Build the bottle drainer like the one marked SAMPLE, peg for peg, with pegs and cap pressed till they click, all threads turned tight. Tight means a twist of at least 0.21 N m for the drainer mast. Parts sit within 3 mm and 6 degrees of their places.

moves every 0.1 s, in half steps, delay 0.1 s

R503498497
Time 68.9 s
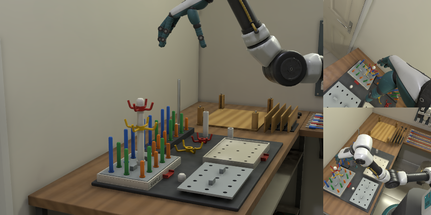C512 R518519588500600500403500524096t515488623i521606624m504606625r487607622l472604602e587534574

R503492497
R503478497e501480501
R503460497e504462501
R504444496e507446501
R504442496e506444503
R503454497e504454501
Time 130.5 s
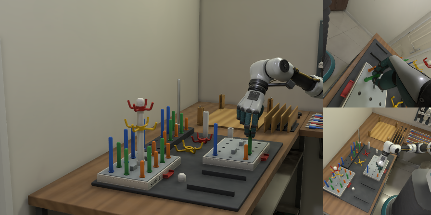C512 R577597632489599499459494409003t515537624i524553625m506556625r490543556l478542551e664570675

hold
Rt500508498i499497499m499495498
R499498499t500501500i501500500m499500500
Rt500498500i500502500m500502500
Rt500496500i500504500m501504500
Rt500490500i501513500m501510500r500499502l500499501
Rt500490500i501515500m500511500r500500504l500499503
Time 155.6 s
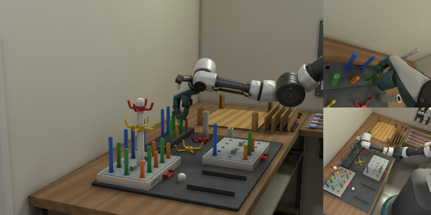C512 R523599703498600504442495581009t515535624i524558626m506560625r490540566l478539560e614563651

Rt500501499m500501500
Rt501505498i499496498m500499499r500500499l501501499
Rt501510496i498494497m499497498r500500497l501500497
Rt501506498i499497498m500498499
R503490497t501506498i499497499r500500497l501500497
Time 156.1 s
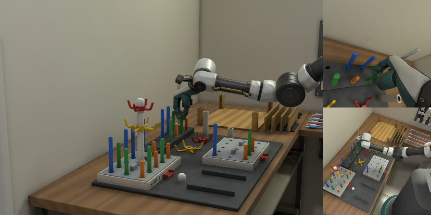C512 R523599703498600504442495581005t515537624i524556625m506558624r490540565l479539559e613563651

R503472497t502507498i499496499m500498499r500500497l501501497
R507456496t502509498i499494499m500496499
R518456487500496500500i499494498r500500497l500500498
R536466474500492500500r500501497l500500498
R561474456t501510497i499493498m499495498l500500498
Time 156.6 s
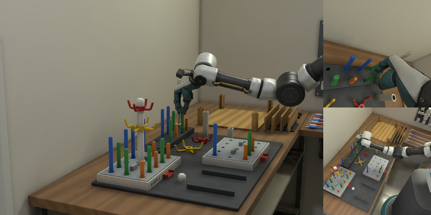C512 R525593701497600504441495580004t515538624i524556625m507558625r490540560l479540554e617565653

R580476441500496500500t501511496r500501497l500501498
R593480431t502513495i498492497m499494497
R596480428500498500500t502514495m500493497r500501498l500501499
R596482428500494500500t502514495i498492497l500501499
R593482428499490499500r500501499
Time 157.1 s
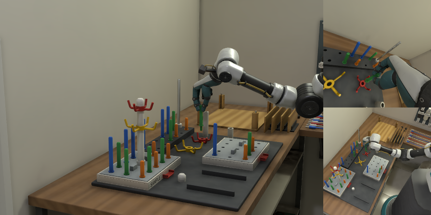C512 R546588687496600505438494578003t515538623i524555625m506557624r490541557l478541552e637577655

R594482427499486499500r499502499l500501499
R594484427499482499500
R593490425499476499500
R591496424499474499500
R588504421499472499500
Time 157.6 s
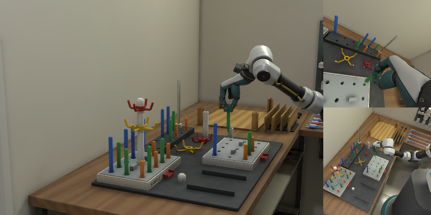C512 R569585669496600504427494568003t515538624i524554625m506557625r490543556l478542551e659582655

R583508424499474499500
R570512434499482499500
R552514450500490500500
R529522469
R511526486500500500500
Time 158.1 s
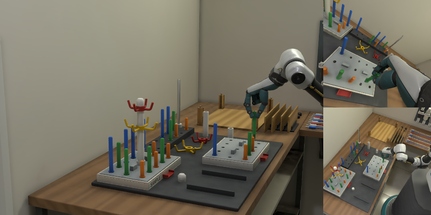C512 R586587655495600503417494556003t515538624i524554625m506557625r490543556l478542551e673587643

R500518494499502499500
hold
Rt503514495m500492496
hold
hold
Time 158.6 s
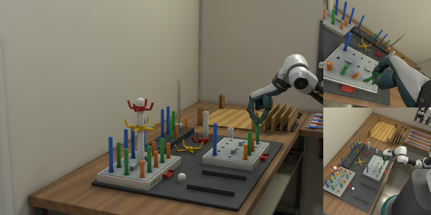C512 R587591653495600503417495556003t515538624i524554625m506557625r490543556l478542551e677588639

hold
hold
R496500499
R494500497
hold
hold
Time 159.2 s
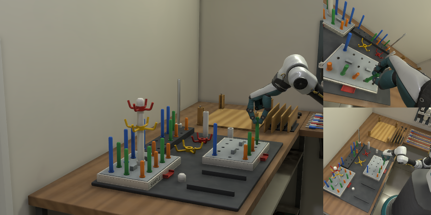C512 R587591653495600502417495556003t515538624i524554625m507557624r490543556l478542551e676588638

hold
R497500497
R494504497
R494506497
R494506497
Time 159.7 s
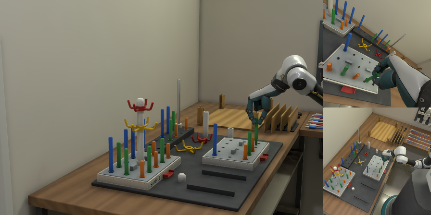C512 R586592653495600502417495556003t515538624i524554625m507557624r489543556l478542551e676588638

R497508497
R500512497
R500520497
R500524497
hold
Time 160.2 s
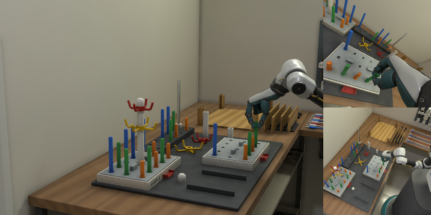C512 R586595653495600503417494556003t515538624i524554625m507557624r489543556l478542551e678588637

R500508497
hold
hold
Rt501507498i499496499m499496498
R500498497t500499500i500499500m500499500
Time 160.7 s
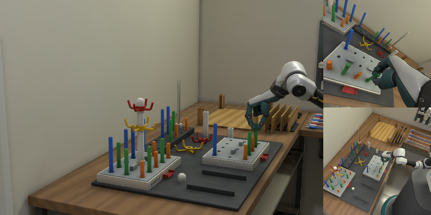C512 R586597653495600503417494556003t515538624i525554625m507557624r489543556l478542551e679588637

Rt500498500i500502500m500502500
Rt500496500i500504500m501504500
Rt500491500i501513500m500511500r500499502l500499501
Rt500490500i501514499m500512500r501497503l501497503
Rt500493501i499509500m499506501r500499505l500499504
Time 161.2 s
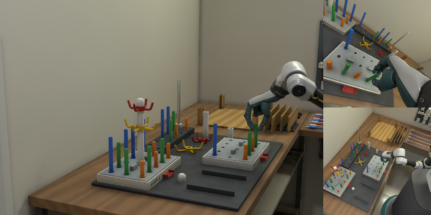C512 R586597653495600502417495556018t515531624i525563625m507565624r490542557l478541551e679588637

Rt500497500i498502500m500500501r500499503l501499503
R499488499r500501505l501499506
R499470499m500499500r500499505
R496458499499498499500r500499505
R493456499497494494500r500500502
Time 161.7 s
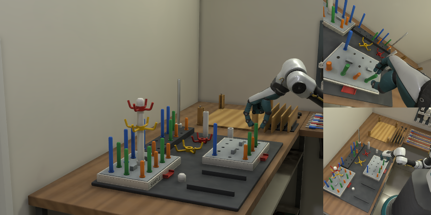C512 R586592654495600502417495556026t515526624i524567625m506567625r490540565l479539559e676588639

R484470502494490489500r500500501
R478486506492484482500
R475500509488482478500
R475502509488482478500
R482502508491486483500
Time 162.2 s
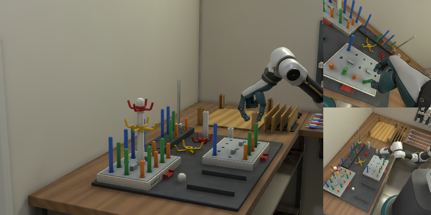C512 R582589656511599495411512545026t515526624i523567625m506568625r490540566l479539559e666580659

R487498502495490490500
R494498497497496494500
hold
hold
hold
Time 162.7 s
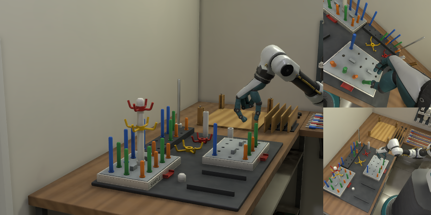C512 R580590656516598493410517541026t515526624i523567625m506568625r490540566l479539559e663578664

hold
hold
R500510497
R500524497
R500528497
R501522499
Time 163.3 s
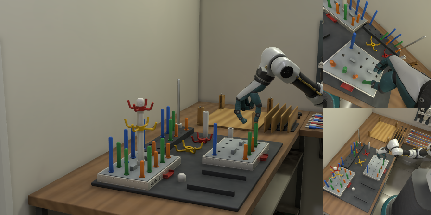C512 R580592656516599493410517541026t515526624i523567625m506568625r490540566l479539559e665579662

R501524499t500500501
R501530499
R501536499t501501501
R501534499t502502501
R501534499t503504501
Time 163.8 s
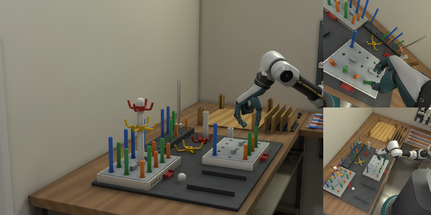C512 R581595656516599493410517540030t513523624i523567625m506568625r490540566l479539559e665579661

R501530501t504505501
R496500499t505504501i500502500m500502500
hold
Rt504504500
R501504496t504505499
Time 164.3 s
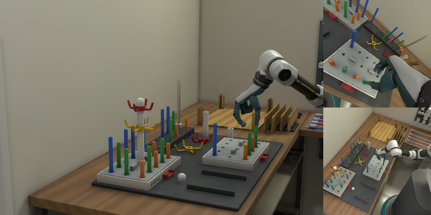C512 R580594656517598492410518540032t514522626i524569625m506569625r490540566l479539559e664579661

hold
R501498496
R504488496t503505499
R504484496
R503486497t500500499
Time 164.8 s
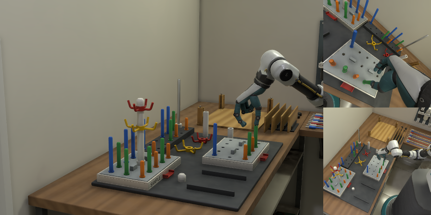C512 R581593656516598493410518541027t518527624i524569625m506569625r490540566l479539559e665579663

Rt498497500
Rt497497500
hold
R498498496t499499500
hold
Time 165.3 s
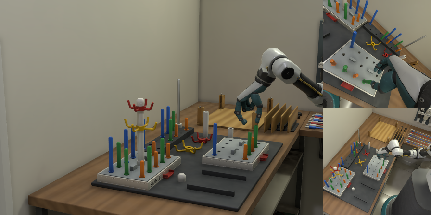C512 R581592656516598493410517541029t515525624i524569625m506569625r490540566l479539559e665578663

hold
hold
R499504499
R497508500
R497508500
R497502497
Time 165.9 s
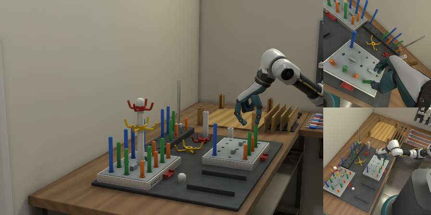C512 R581593656516598493410517541030t515525624i524569625m506569625r490540566l479539559e665578663

hold
hold
hold
R497484497t500503500i500498500m500498500
R493474499500504500500t501517496i499492498m500492497r500500498l500501498
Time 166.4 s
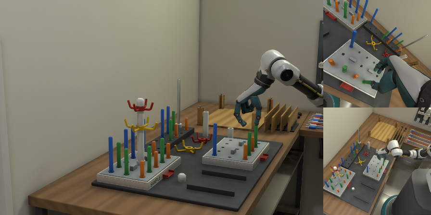C512 R581593656516598493410517541029t515525624i524569625m506569625r490540566l479539559e665578663

R473474508500514503500t500507499i500497499m500496499r500500499l500501500
R451484514500524503500t502518495i499491498m499491497r500500498l500501498
R426490523500532506500t499491502i501503501m500504502r500500502l500500501
R407492528502536507500m500504502
R398492535503538508500t499487503r500500502
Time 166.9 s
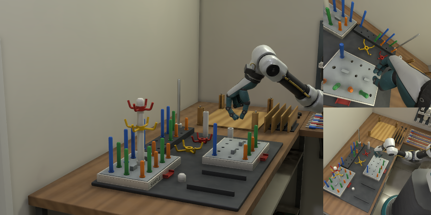C512 R567589661510599490420514558019t515532623i524565625m506565625r490540566l478539559e649581654

R398494538505538510500
R404494541506538511500
R405492545507538513500
R409492549507536513500
R414494553510536512500
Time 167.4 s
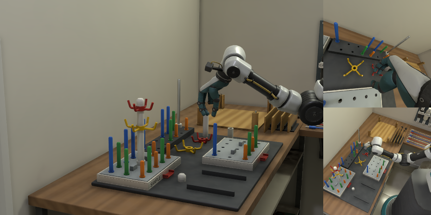C512 R544588671500600491440507579025t515527624i524567625m506567625r490540566l478539559e630578645

R415498557510538512500
R420502559509538511500
R428512556509538508500
R439524550507538507500
R456540538506538505500
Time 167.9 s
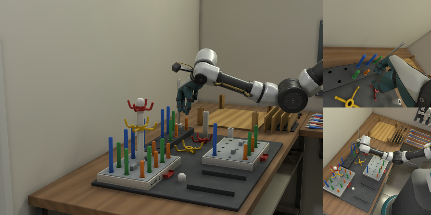C512 R522591686491600500471497596025t515527624i524567625m506567625r490540566l478539559e609564640

R470550526506536505500
R485554513504526504500
R496550504501514501500
R503544500
R504536498501502501500
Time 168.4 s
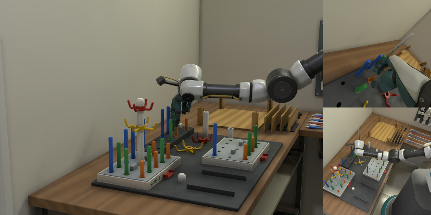C512 R517604690490599504489495599025t515527624i524567625m506567625r490540566l478539559e602557637

R504522498
hold
hold
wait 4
R504494498
R507494498
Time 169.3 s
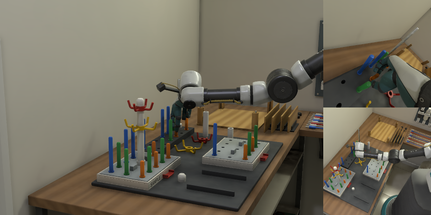C512 R517607690489599504490495599025t515527624i524567625m506567625r490540566l478539559e602558637

hold
hold
hold
Rt500505500i500496500m500495500
hold
Rt500505500m500495500
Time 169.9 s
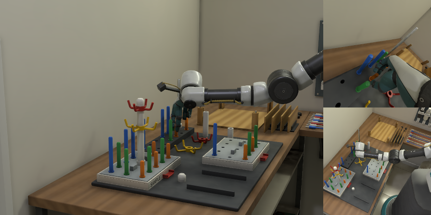C512 R518607690489599504490495599019t515530624i524564625m506563625r490540566l478539559e603558637

Rt500504500i500496500m500495500
Rt500504500m500495500
Ri500496500m500495500
Rt500504500i500496500
Rt500504500i500496500m500498500
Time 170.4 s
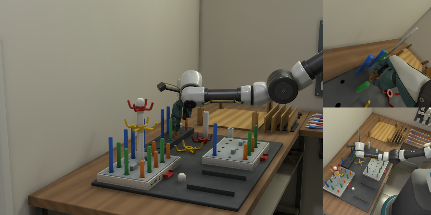C512 R518607690489599504490495599008t515535624i524559625m506557626r490540566l478539559e603558637

Rt500503499i499499500m500497499r500500499
Rt501508497i499498499m500495497r500500497l501500498
Rt501513495i498495498m500493496
Rt501513495r500500497l501500497
R501488499t500510497m499495498r500500497
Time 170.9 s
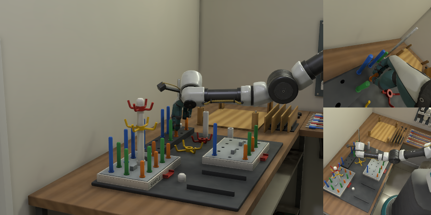C512 R518607690489599504490495599004t516538624i523558625m507555625r490540563l479539557e603558637

R501468499t500509497r500500497l501500498
R507454496r500500497l500500498
R524454489500496500500i500494498m500495498r500500497l500500498
R549466480500494500500
R574472471t500510497r500501497l500501498
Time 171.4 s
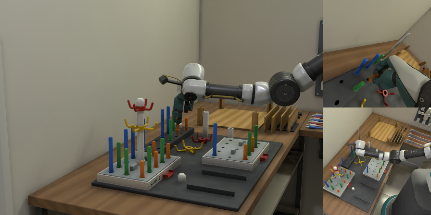C512 R522599689489599504488495599004t516538624i524558625m506554625r490540559l479539554e608563638

R591474465t500512496i499494498m500495498l500501498
R602470462t500513495i498493497m500494497
R608468462499496499500t500514495i498492497r499501499l500501499
R609464466499486499500m500493497l500501499
R609466469500478497500r500501499
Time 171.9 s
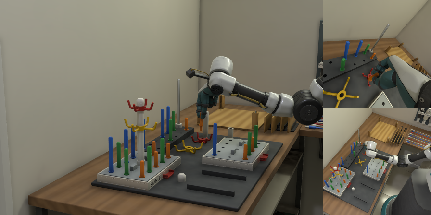C512 R546592680488599503483495598003t516538623i524558625m506554625r490541557l478541552e629579641

R614476467500474497500
R615490463500474497500
R613504459499478499500r500501499
R611512456500482500500
R603518455500486500500
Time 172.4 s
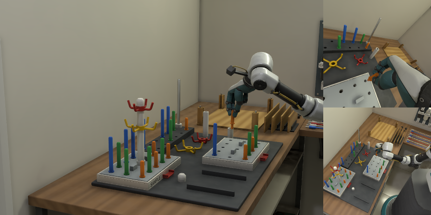C512 R574591672488599501464494593003t516538624i524558625m507554625r490543556l478541551e658585647

R596522456499488499500
R575520464499490499500
R552518475t499512496m499494498
R525522485500496500500t499509497i499494498m499496498
R507524493
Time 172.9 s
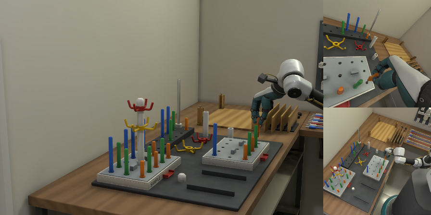C512 R591595665488599500458495590003t515538624i524557625m506554625r490543556l478541551e678586644

R497518497
hold
hold
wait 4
R497498497
R494498497
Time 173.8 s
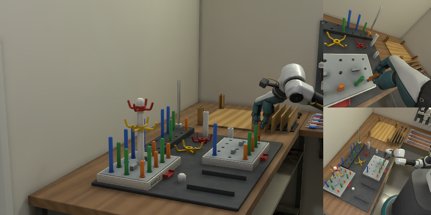C512 R592599664488599500457495590003t515538624i524557625m506554625r490543556l478541551e681586642

hold
hold
hold
R501502499
R503504500
R501506501
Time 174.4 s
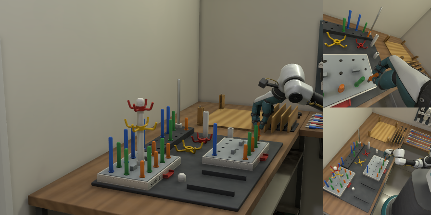C512 R591599664488599500457495590003t515538624i524557625m506554625r490543556l478541551e681586643

R499506499
R497508497
R498512496501500499500
R498520496503500497500
R498524493506500497500
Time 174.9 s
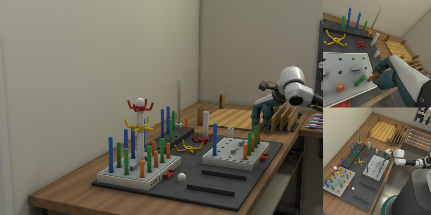C512 R591601665488599500457495590003t515538624i524557625m506554625r490543556l478541551e682586642

hold
R498504496t500511496i498493497
Rt501513496m500495498
Rt500511496
R497498497t500509497i499494498m500496498
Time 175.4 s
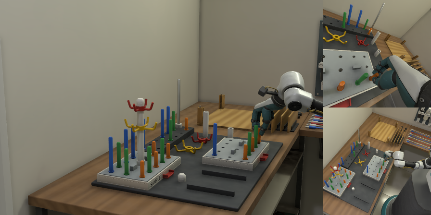C512 R591604664490599503457493590003t515538624i524557625m506554625r490543556l478541551e682587638

hold
hold
Rt500505498i499497499m500498499
Rt499500500i499500500m500499500
Rt500498500i500502500m500502500
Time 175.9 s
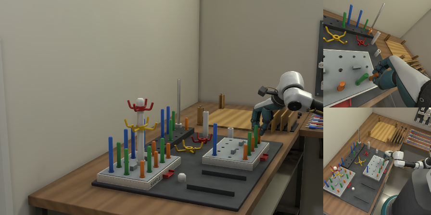C512 R591604664490599503457493590004t515537624i524558625m506554625r490543556l478541551e682587638

Rt500496500i500504500m500505500
Rt500491500i500510500m500513500r500499502l500499501
Rt500491500i500510500m500514500r500498506l501497503
Ri500505500m500509500r500499505l501498505
Rm500502500r500499503l500499503
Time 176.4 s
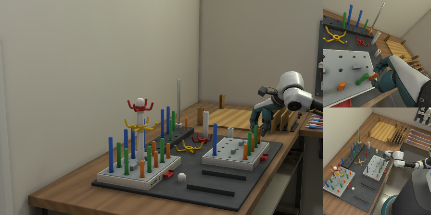C512 R591604664490599503457493590026t515527624i524568625m506568625r490541560l479539554e682587638

R500486497r500500502l500500502
R500468497t500499501r500500502l500501503
R496458502499498499500i500500501r500500502
R493460504496494493500r500500502l500500503
R488474510490488488500r500500502
